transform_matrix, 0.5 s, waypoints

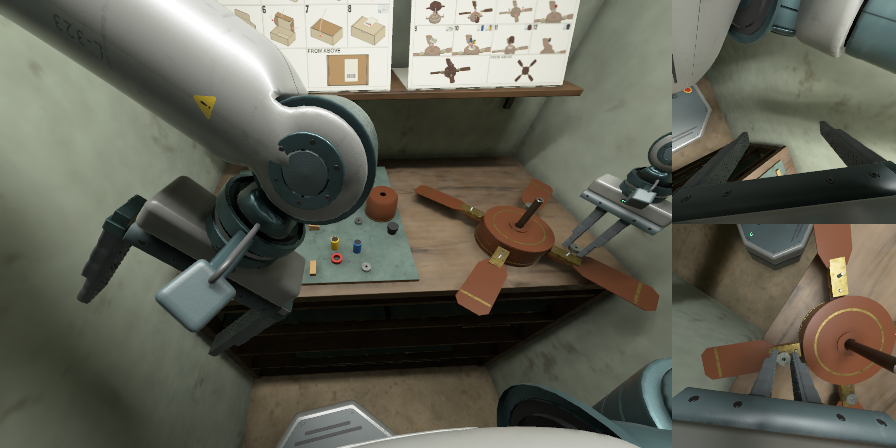R 377 -659 89, 0 1 -100, 96 29 0, 24. L 276 147 290, 2 71 -70, 30 67 68, 128. Base. Camera 132 -19 557, 67 -13 -73, -19 -98 0
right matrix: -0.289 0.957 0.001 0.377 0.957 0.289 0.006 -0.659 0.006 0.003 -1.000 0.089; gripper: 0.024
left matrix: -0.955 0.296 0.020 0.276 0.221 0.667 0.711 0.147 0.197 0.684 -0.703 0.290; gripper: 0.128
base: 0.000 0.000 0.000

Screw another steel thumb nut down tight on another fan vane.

right matrix: -0.288 0.958 0.001 0.376 0.958 0.288 0.007 -0.658 0.007 0.003 -1.000 0.075; gripper: 0.000
